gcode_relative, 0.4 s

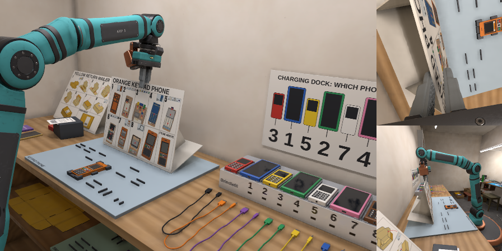R 729 73 303, -14 1 -99, -99 5 14, 13. Base. Camera -113 -776 496, 77 57 -28, 61 -79 5

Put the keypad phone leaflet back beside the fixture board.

G91 G1 X43.9 Y-1.9 Z-12.8 A0.0 B0.4 C0.1 S16.8
